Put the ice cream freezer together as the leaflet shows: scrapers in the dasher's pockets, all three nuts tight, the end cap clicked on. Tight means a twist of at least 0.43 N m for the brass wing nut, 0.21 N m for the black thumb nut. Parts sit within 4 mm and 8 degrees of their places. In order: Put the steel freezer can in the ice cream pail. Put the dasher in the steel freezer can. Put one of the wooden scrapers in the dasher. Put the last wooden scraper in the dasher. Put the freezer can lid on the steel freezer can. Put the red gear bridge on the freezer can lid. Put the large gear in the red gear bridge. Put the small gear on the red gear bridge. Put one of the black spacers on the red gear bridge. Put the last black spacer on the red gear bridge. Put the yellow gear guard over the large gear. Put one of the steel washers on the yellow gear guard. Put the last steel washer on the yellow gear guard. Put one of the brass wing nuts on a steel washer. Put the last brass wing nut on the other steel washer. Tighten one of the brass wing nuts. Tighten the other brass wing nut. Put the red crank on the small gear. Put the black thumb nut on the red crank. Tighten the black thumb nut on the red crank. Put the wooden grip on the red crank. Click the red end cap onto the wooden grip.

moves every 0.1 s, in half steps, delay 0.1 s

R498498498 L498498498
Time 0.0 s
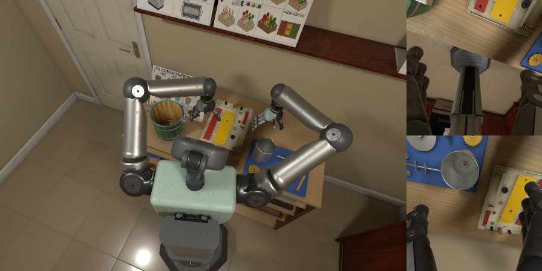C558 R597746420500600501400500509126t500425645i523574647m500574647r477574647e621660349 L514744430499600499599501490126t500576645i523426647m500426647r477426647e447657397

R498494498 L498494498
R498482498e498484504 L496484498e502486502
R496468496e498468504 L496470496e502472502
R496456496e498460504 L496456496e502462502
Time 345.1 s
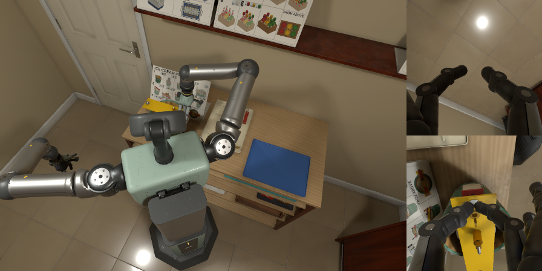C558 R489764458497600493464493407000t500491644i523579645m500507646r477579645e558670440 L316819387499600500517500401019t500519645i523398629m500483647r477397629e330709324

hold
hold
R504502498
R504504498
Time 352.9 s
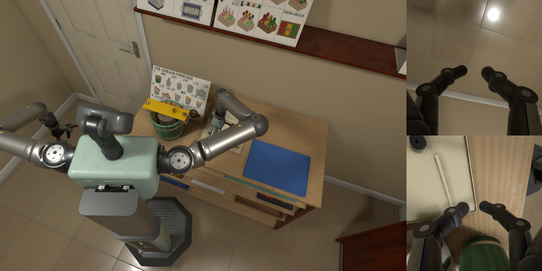C558 R537794441496600493460492409013t500484645i523603629m500515647r477603629e566694385 L294819442500600500482500402019t500519645i523398629m500483647r477397629e285710378

R588552481500488498500e514538474
R588554481500488500500e512534476
R588552485502486500500e508532482
R588552483502486498500e502530490
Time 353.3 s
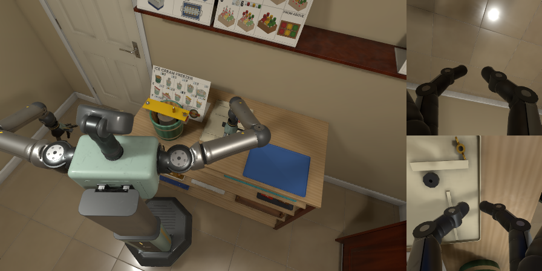C558 R559808437497600493471493405013t500484645i523603629m500515647r477603629e570705376 L294819442499600500482500402019t500519645i523398629m500483647r477397629e285710378

R582550485500488498500e504524498
R572544487502490500500e498520502
R550530491502492500500
R528514494
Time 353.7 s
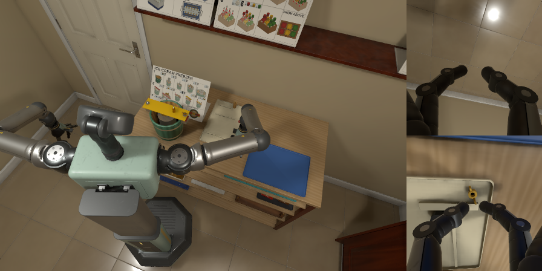C558 R575817435498600493479493403013t500484645i523603629m500515647r477603629e570709376 L294819442499600500482500402019t500519645i523398629m500483647r477397629e285710378

R510504498
hold
R498498498
hold
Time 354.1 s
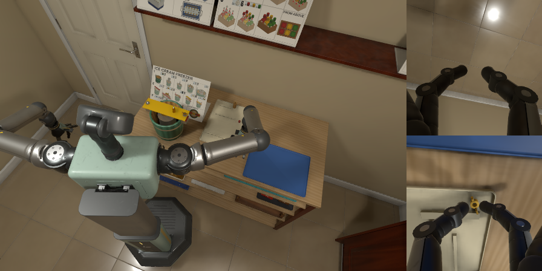C558 R576818435498600493479493402013t500484645i523603629m500515647r477603629e570709376 L294819442499600500482500402019t500519645i523398629m500483647r477397629e285710378

hold
hold
R498498498
R496498500
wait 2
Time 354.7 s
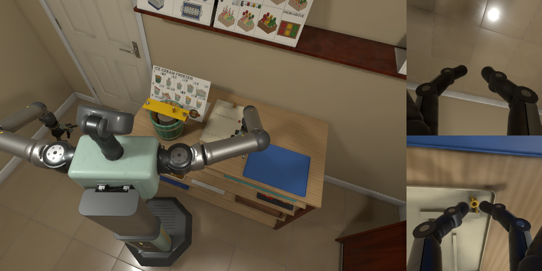C558 R575818435498600493479493402013t500484645i523603629m500515647r477603629e570709376 L294819442499600500482500402019t500519645i523398629m500483647r477397629e285710378

hold
R500502498
R500506498
R500508498
R500508498
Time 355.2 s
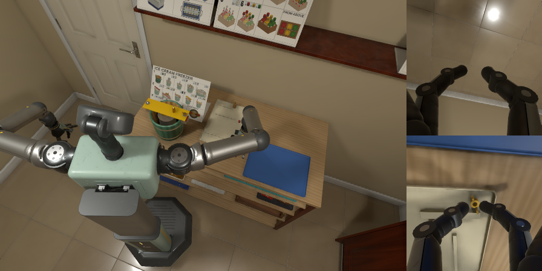C558 R575819435498600493479493402013t500484645i523603629m500515647r477603629e570709376 L294819442499600500482500402019t500519645i523398629m500483647r477397629e285710378

R500508498
R500508498
R500508498
R500508498e498512504
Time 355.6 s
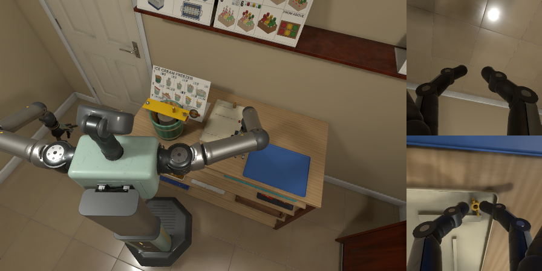C558 R575821435498600493479493402013t500484645i523603629m500515647r477603629e570710378 L294819442499600500482500402019t500519645i523398629m500483647r477397629e285710378

R500508498
R500510496
R498508498
R500508498
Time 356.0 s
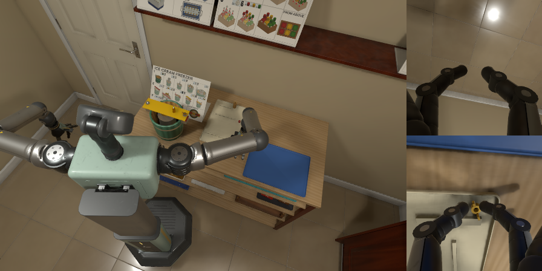C558 R575824435498600493479493403013t500484645i523603629m500515647r477603629e570712378 L294819442499600500482500402019t500519645i523398629m500483647r477397629e285709378

R500508498
R500508498
R500508498
R500510498
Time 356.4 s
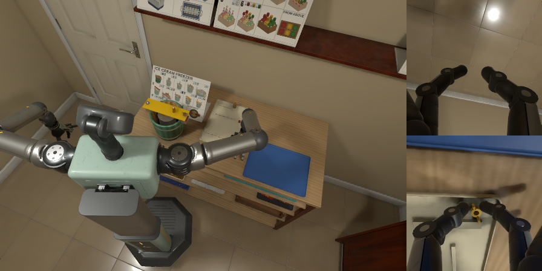C558 R575825435498600493479493403013t500484645i523603629m500515647r477603629e569712378 L294819442499600500482500402019t500519645i523398629m500483647r477397629e285709378

R500498498
hold
hold
hold
